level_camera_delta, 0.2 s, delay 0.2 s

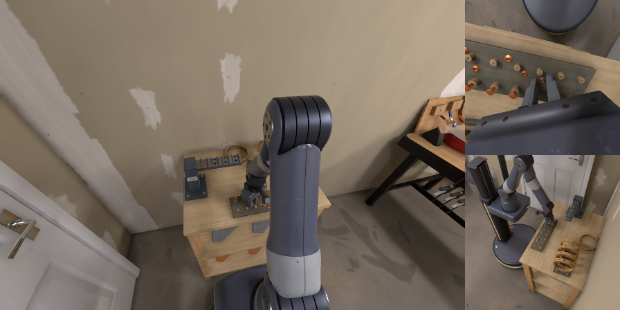R 89 687 425, 0 100 1, -75 1 -66, 18. Base. Head -10 43. Camera 711, 0 68 73, 100 0 0

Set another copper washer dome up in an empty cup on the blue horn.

R500500500500500500482 B500500500
